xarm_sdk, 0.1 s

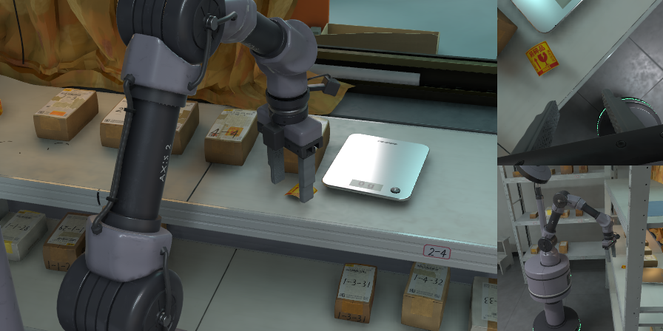R 482 -105 80, 12 -2 -99, -57 -82 -5, 62. Camera -587 -349 765, 83 25 -51, 28 -96 -2
arm.set_servo_cartesian([481.7, -105.0, 80.2, -177.1, -6.2, -34.8])
arm.set_gripper_position(480)

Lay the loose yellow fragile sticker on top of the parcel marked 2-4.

arm.set_servo_cartesian([525.3, -98.5, 78.7, -178.3, -17.7, -25.0])
arm.set_gripper_position(457)
